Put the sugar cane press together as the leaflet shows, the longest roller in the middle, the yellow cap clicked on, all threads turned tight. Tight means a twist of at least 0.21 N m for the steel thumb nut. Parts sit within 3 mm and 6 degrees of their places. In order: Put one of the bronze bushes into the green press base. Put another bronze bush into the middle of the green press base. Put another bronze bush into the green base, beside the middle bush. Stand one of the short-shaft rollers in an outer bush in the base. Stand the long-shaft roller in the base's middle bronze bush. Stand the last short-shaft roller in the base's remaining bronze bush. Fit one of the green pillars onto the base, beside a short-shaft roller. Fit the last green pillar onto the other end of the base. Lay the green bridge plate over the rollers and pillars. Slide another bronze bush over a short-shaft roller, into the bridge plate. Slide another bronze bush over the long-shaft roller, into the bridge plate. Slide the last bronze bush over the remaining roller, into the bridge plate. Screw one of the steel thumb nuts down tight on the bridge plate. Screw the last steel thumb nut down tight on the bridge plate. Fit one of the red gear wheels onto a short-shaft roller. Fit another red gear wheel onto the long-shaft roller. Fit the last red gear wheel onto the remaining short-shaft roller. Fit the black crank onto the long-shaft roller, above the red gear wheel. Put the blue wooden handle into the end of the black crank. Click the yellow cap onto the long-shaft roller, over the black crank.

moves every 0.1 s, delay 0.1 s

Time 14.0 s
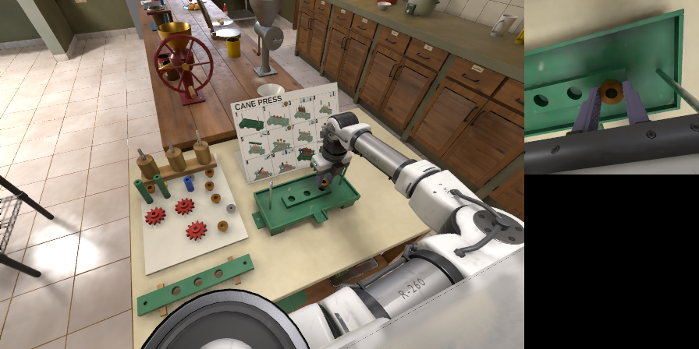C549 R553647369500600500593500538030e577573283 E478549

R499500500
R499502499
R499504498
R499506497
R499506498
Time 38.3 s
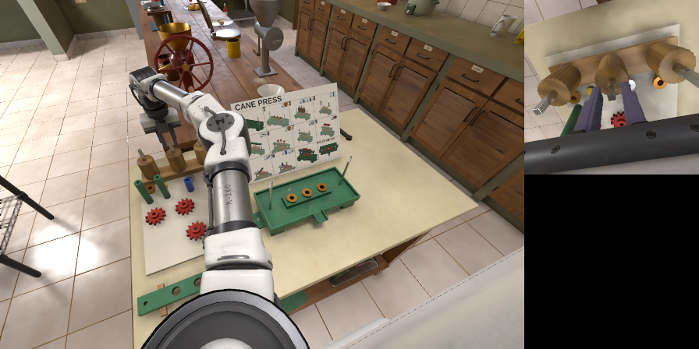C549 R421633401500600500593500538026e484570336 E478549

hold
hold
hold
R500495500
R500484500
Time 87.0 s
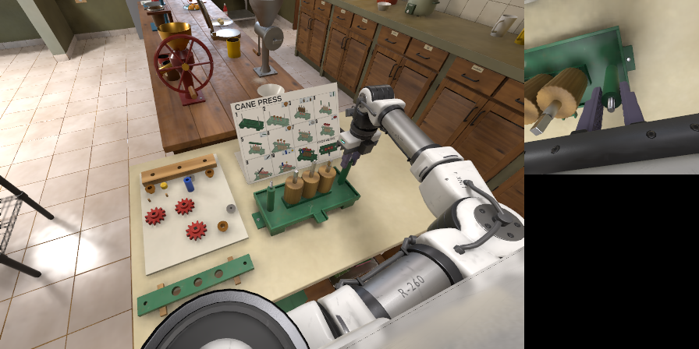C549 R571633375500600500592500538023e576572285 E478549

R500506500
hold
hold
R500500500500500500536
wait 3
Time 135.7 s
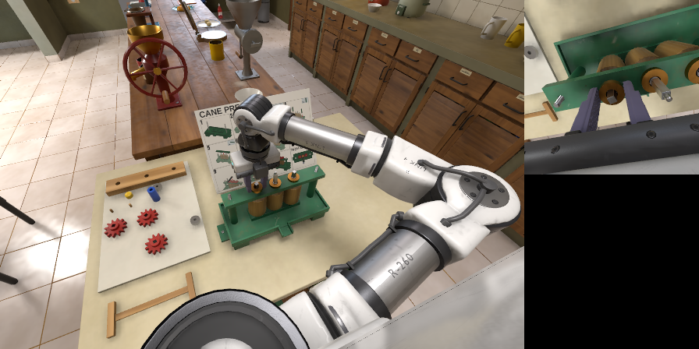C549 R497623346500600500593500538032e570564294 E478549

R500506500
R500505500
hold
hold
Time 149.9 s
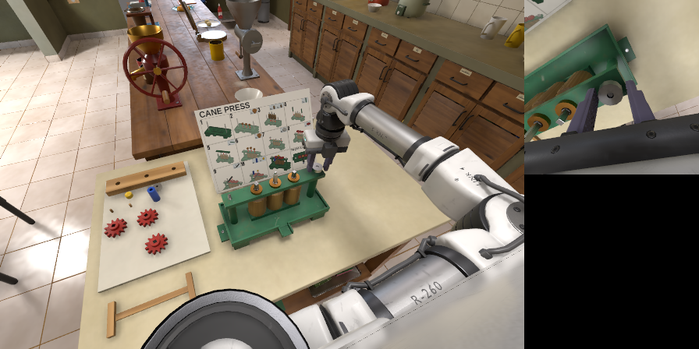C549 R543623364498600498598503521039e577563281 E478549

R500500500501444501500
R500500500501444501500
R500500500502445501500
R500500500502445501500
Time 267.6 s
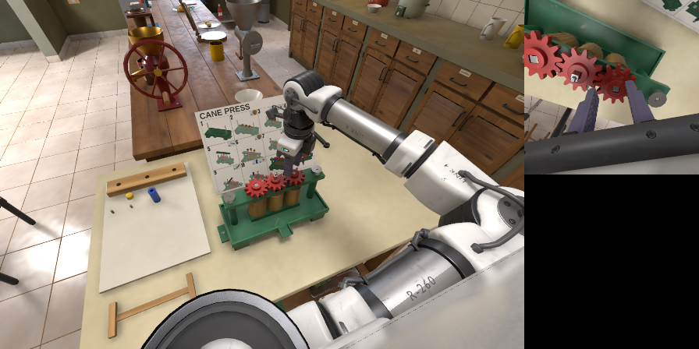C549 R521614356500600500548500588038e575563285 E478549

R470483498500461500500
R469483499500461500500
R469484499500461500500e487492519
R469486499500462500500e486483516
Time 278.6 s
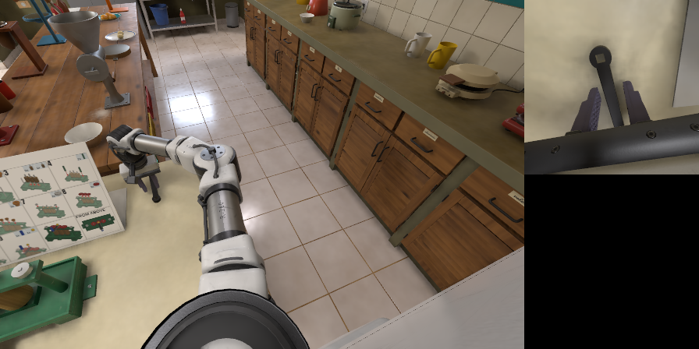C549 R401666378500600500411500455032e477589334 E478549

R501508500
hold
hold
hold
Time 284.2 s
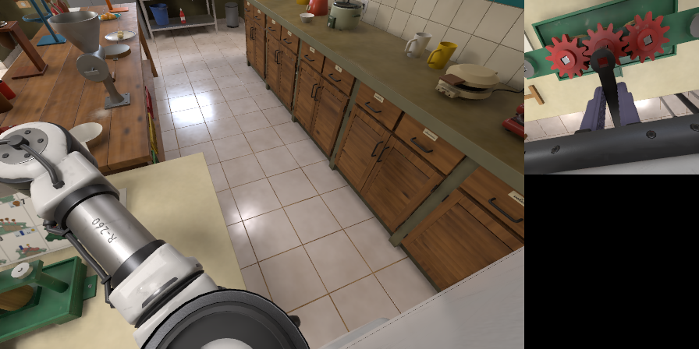C549 R345612269500600500593500537017e428553303 E478549

R499501505
R500502503
R500504501
R500505499
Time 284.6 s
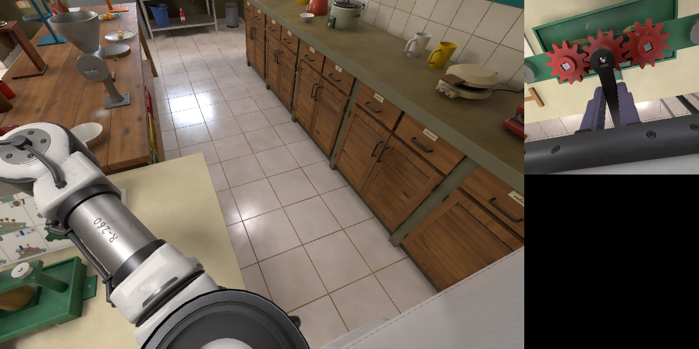C549 R345614270500600500593499537017e428554304 E478549

R500506499
R500505499
R500505500
R500505500
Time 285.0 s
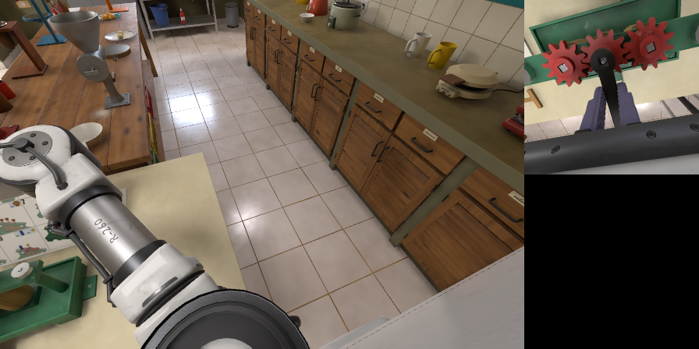C549 R345616270500600500593500537017e428555304 E478549

R501506500
R501506500
hold
R500501500
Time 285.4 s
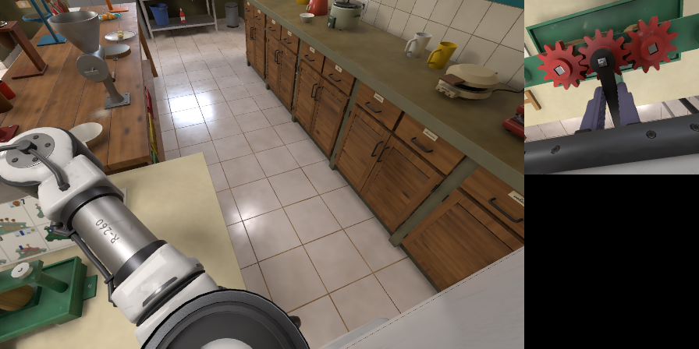C549 R345619270500600500593499537017e428556304 E478549

hold
hold
R500500500500500500523
hold
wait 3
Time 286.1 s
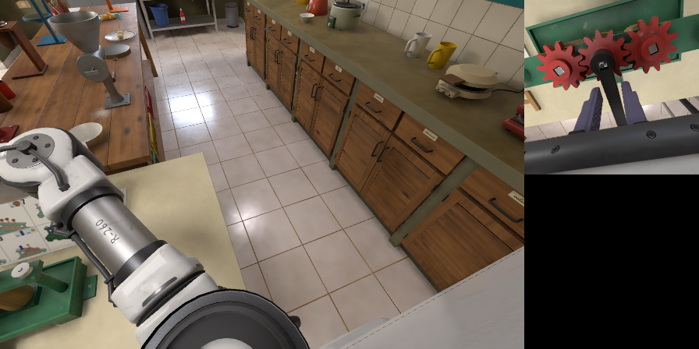C549 R345619270500600501593499537034e428556304 E478549

hold
R500497500
R500486500
R504477504500498500500
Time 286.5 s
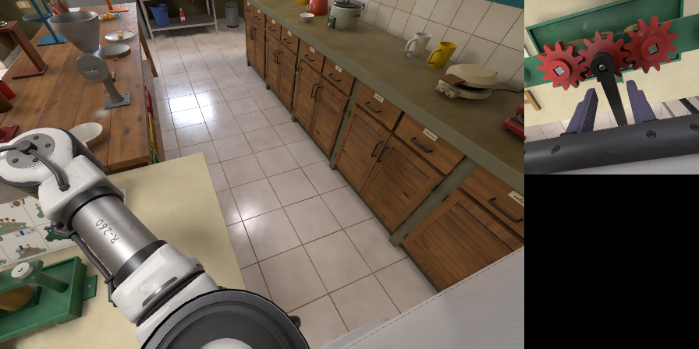C549 R345619270500600500593499537040e428556304 E478549

R517476516500492500500
R529481529500487500500e530492527
R537487538500484500500e539496534
R539491540500482500500
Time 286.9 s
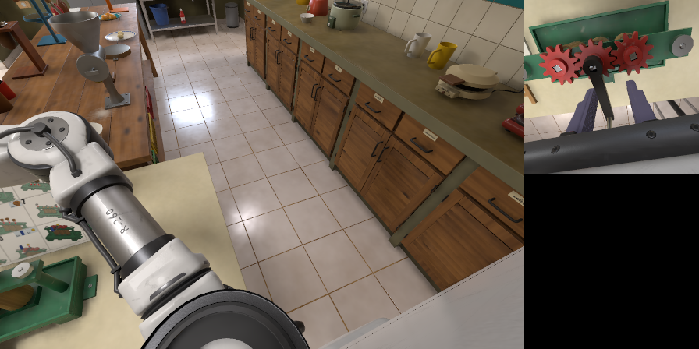C549 R351610276500600501589500546040e434552310 E478549

R539494540500482500500
R539495540500483500500
R539495540500483499500
R540495541500482499500
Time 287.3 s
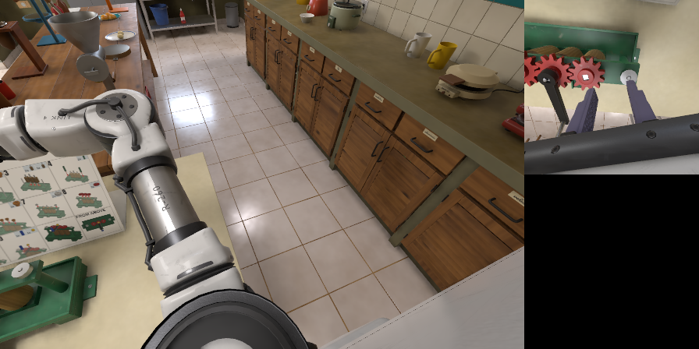C549 R367607292499600500575500566040e452551322 E478549

R540495540500482499500
R539495540500483500500
R537496539500484500500
R534498536500485500500
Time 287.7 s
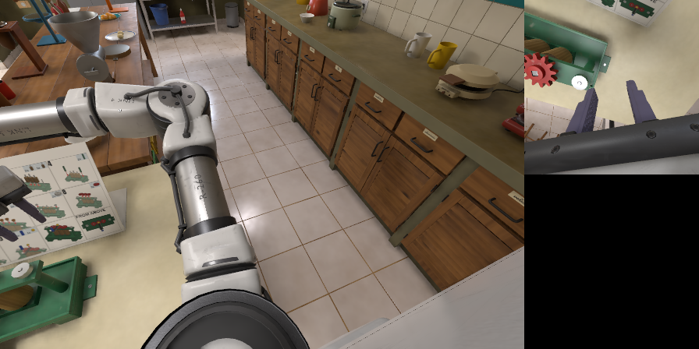C549 R383604308499600500556500583040e470551330 E478549

R527501527500488499500
R518503518500491499500
R509503509
hold
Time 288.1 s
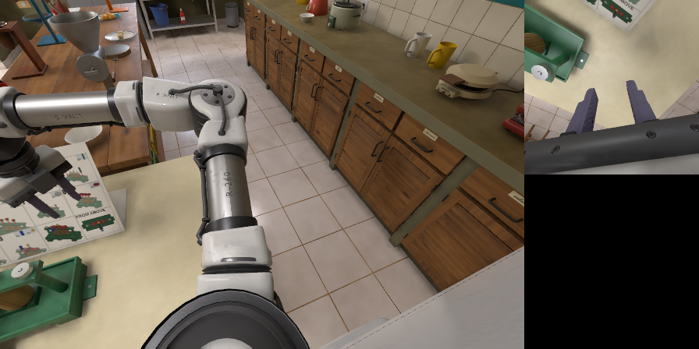C549 R394604320500600500541501591040e483553333 E478549

hold
hold
hold
B500502500
B500504500
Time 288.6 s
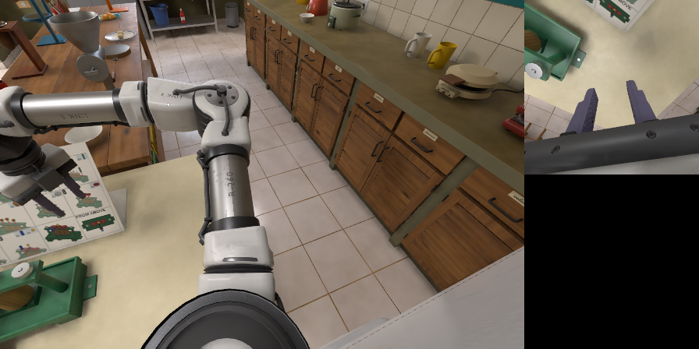C549 R395605321500600500540500592040e484553333 E478549

B500507500
B500509500
B500511500
B499514500
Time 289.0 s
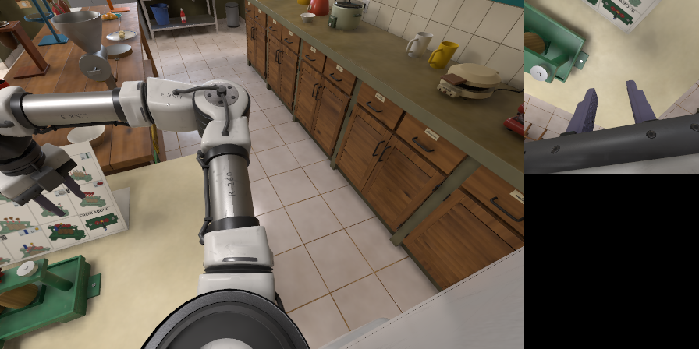C549 R395605321500600500540500592040e484553333 E478549

B499516500
B499519499
B500521499
B500523499
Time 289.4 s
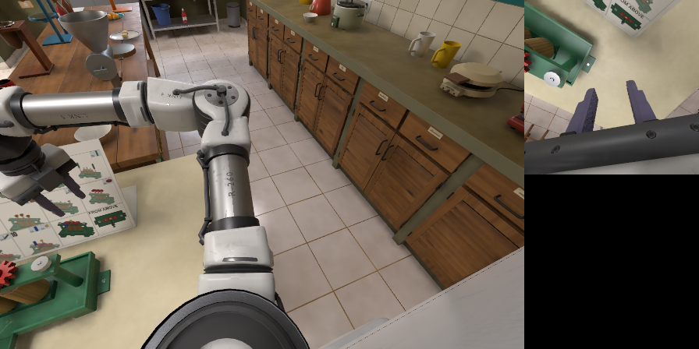C549 R395605321500600500540500592040e485553334 E478549

B499525500
B499528500
B499530500
B499532499
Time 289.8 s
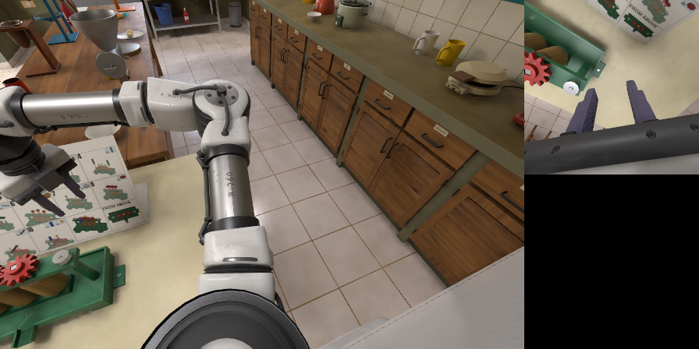C549 R395605321500600500540500592040e485553334 E478549

B499533499
B499535499
B499537500
B499539500
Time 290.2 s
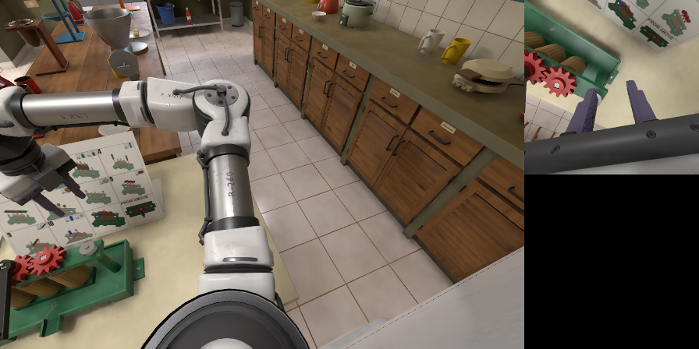C549 R395605321500600500540500592040e486553334 E478549

B499541500
B499542499
B498543499
B498544499
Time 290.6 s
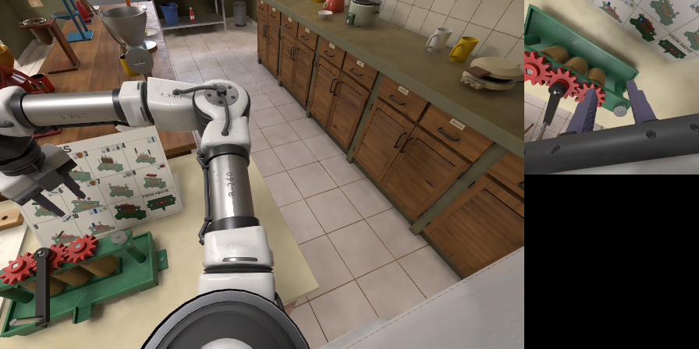C549 R395605321500600500540500592040e486553334 E478549

B499545499
B499546499
B499547499
B498548500
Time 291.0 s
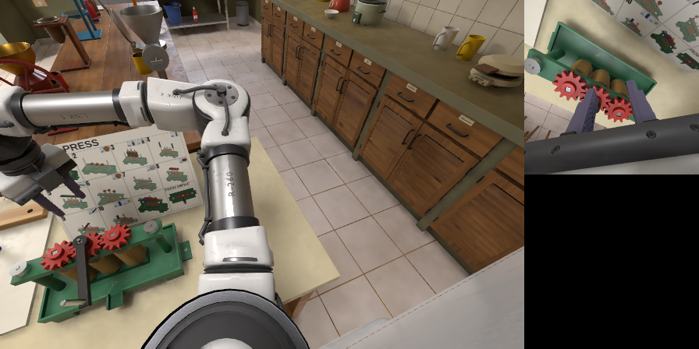C549 R395605321500600500540500592040e486553334 E478549

B498548500
B499549499
B499549499
B499549499
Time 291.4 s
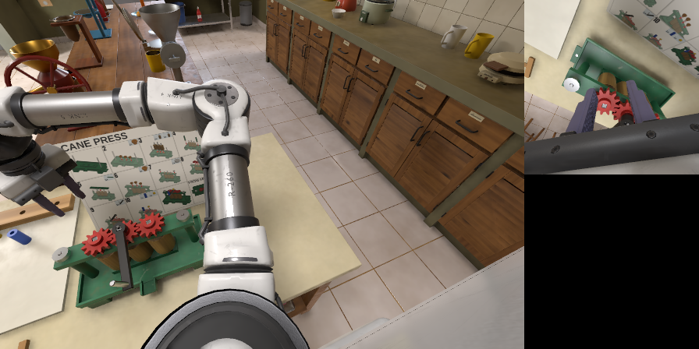C549 R395605321500600500540500592040e486553334 E478549

B498549499
B498550499
B498549499
B499549499
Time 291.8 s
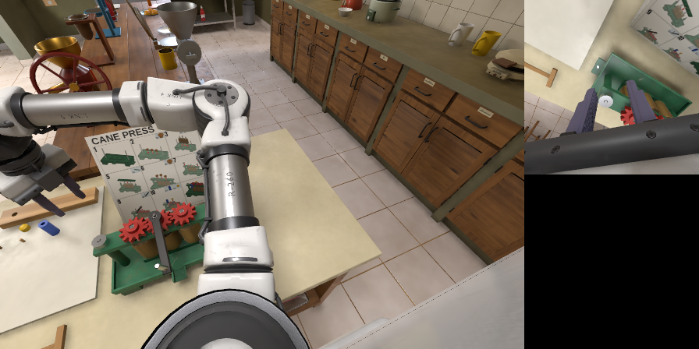C549 R395605321500600500540500592040e486553334 E478549

R500500500 B499548499
B499548500
B499547500
B499546499
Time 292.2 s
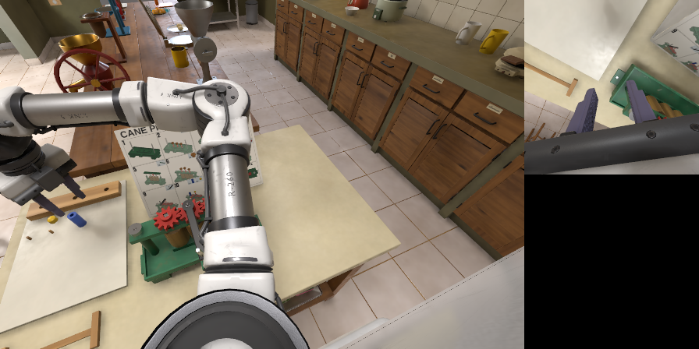C549 R395605321500600500540500592040e486553334 E478549

B498545499
B498544499
B499543499
B499542499
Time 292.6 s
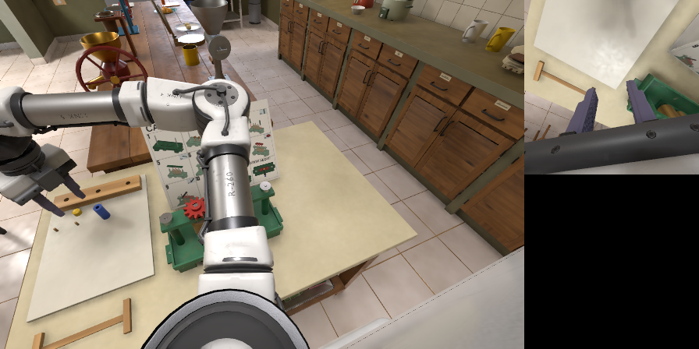C549 R395605321500600500540500592040e486553334 E478549

B499540500
B499539500
B499537499
B499535499
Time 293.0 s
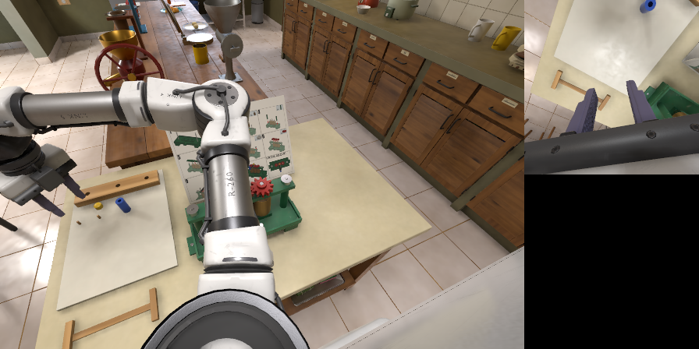C549 R395605321500600500540500592040e486553334 E478549

B499533499
B499532500
B499530500
B499528500
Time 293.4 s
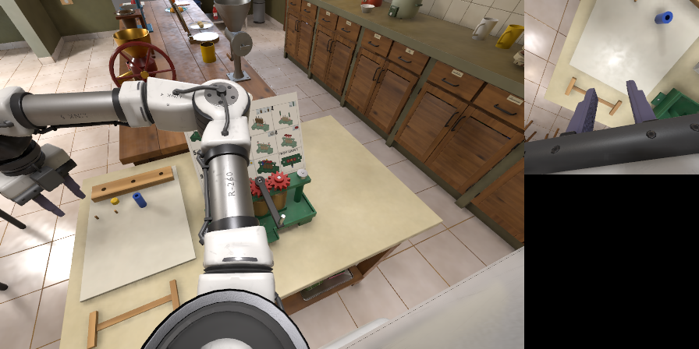C549 R395605321500600500540500592040e485553334 E478549

B499525499
B499523499
B499521500
B500519500
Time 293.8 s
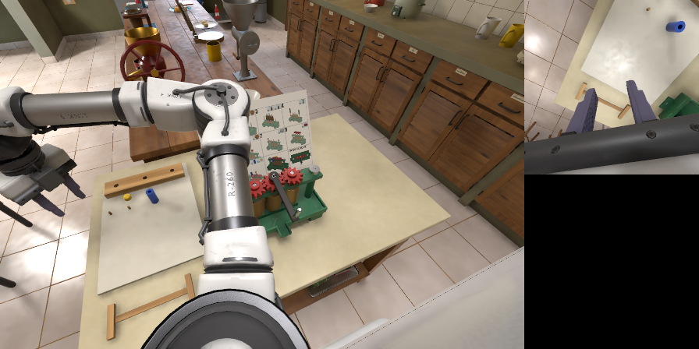C549 R395605321500600500540500592040e485553334 E478549

B500516500
B500513500
B499511500
B500509500
